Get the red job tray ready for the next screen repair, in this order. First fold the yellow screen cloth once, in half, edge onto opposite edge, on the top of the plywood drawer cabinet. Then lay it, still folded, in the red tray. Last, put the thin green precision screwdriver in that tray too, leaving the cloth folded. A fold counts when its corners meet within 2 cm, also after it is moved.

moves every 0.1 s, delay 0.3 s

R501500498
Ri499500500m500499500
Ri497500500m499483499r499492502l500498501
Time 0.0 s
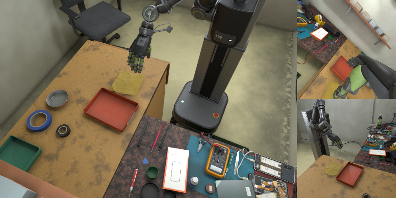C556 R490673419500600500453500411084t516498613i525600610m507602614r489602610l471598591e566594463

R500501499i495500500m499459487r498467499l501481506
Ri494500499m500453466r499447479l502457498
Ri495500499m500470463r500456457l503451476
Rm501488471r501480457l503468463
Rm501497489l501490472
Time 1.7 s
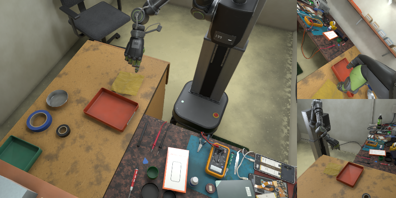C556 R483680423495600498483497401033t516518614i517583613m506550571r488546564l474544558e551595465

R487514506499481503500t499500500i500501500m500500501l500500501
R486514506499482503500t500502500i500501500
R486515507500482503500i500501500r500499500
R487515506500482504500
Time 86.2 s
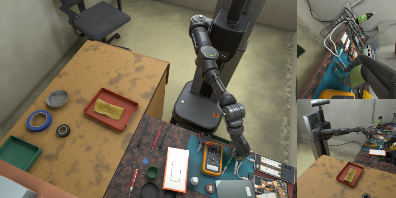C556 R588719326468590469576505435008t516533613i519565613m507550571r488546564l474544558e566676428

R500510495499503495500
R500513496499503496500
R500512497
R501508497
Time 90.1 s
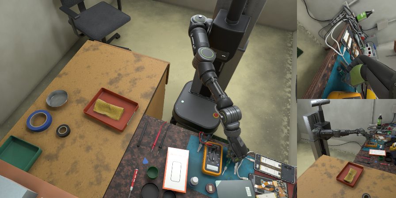C556 R588725326471591469574501432000t515537613i520558611m507549564r488546558l475544554e563678428

R500495496t502504499l500501500
R501494496m500500501r500500501l500500501
Rt500505499i500497499m500500501
Rt500505499i500497499m500500501
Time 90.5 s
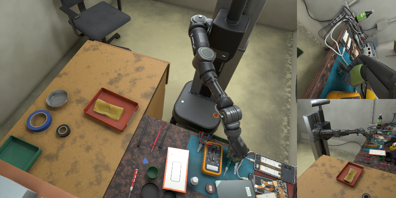C556 R588724326471591470574501432000t515538613i520559611m507550563r488547558l475545553e563677428

Rt500506499i500496499
Rt501506498i501495498r500500499l500500499
Rt501507498i501494498m500500499
Rt501509498i501495498m500500498r500500498
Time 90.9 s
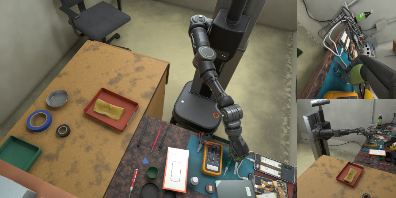C556 R588722326471591469574501432000t516542613i520555610m507550565r488547559l474545554e563677428

Rt501507499i500498499
Rt501504499i500499500m500500501r500500501l500500501
Rt501502500i500502501m500500504r500500503l500500502
Ri500503501m500500505r500499504l500499503
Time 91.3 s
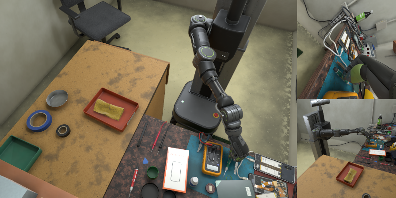C556 R588722326471591469574501432000t516543613i521553610m507550564r488547557l474545553e563677428

Rt501505498i501499499
Rt501508497i501495498m500500501r500500501l500500501
R500500496t501506498m500500498r500501498l500501499
R499494496500500501500t500504499i500496499
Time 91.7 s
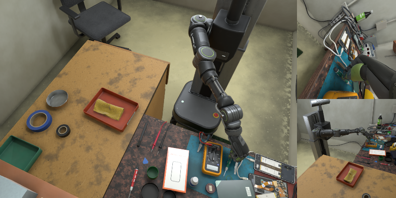C556 R588722326471591469574501432000t516543614i520556611m507550567r488547560l474544555e563677428

R499487496499500501500t501504499
R498484496499501501500
R497485495499501501500
R498491495i501497499
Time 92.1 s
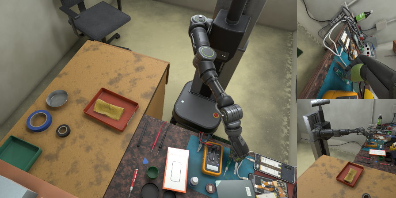C556 R588721326471591469574501432000t516545613i521556611m507550566r488547559l474545555e563676428

hold
R501501497500500501500t501504499
hold
hold
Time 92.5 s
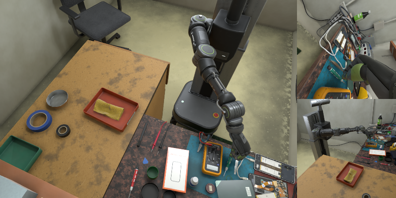C556 R587715325470590468573501432000t516544613i521556611m507550566r488547559l474545555e562673428

hold
Rt501503499i500499499
Rt500493501i499510502
Rt499476503i497526502m500500502r500500501
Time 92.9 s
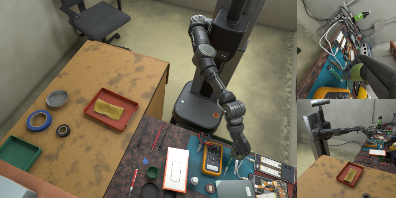C556 R587715325469589468573501432000t516544613i521556611m507550566r488547559l474545555e562673428

Rt499462502i497535500m500500504r500499503l500500501
Rt501465500i498531497m500500504l500499502
Rt501474498i498521496r500499504l500499503
Rt501484497i499511497
Rt500493498
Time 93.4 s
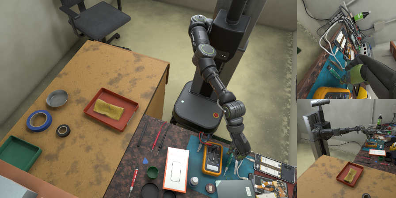C556 R587715325469589468573501432024t515524616i519580613m507550568r488547560l474545555e562673428

Rt500497499i500501500
Rt500504500i500495502
Rt500509498i499491500
Rt500511494i499491497
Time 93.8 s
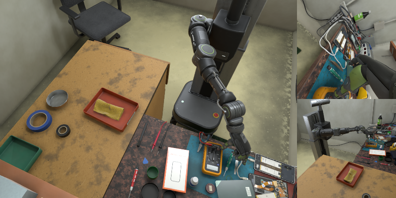C556 R587715325469589468573501432060t516499614i517600609m507550570r488546564l474544558e562673428

Rt501511489i501491491
Rt502512486i502490488
Rt502511489i503490491
Rt501510494i502490496
